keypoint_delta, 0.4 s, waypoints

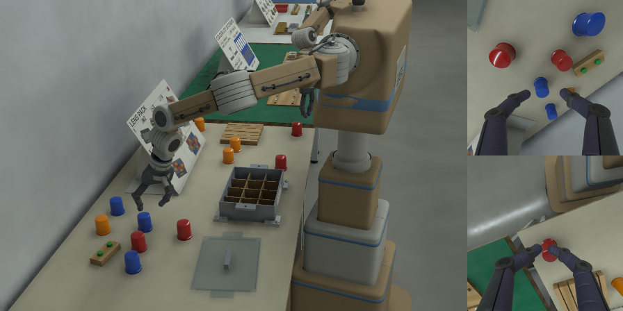R 261 837 1953, 0 100 -1, -58 -1 -82, 8, tips 0 -13 146, 0 12 146. L -267 813 1278, -29 95 14, -82 -16 -55, 48, tips 0 33 146, 0 -32 147. Base. Camera 933, -2 46 89, 100 4 0

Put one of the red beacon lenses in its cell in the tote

R500500500497500496503500503i500500500 L470546449509502489457482526t500500500i500500500 B500500500
